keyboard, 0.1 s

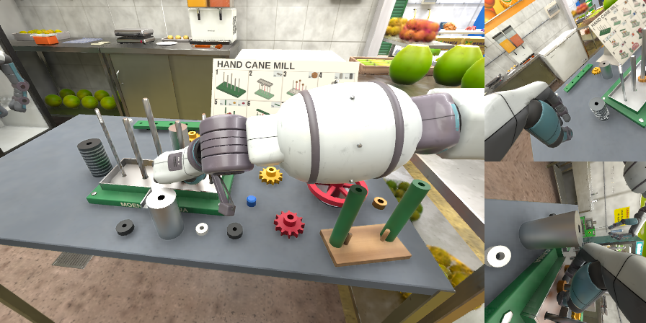R -142 351 422, -1 72 70, -100 0 -1, 11, tips 22 36 153, 24 79 155, 9 55 80. L -534 183 467, -1 100 0, -38 0 -92, 12, tips 21 -41 153, 30 -74 154, 6 -74 154. Base. Head 7 36. Camera 398, 0 59 81, 100 0 0

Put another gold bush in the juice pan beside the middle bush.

R> x11 thumb 0 1 -1
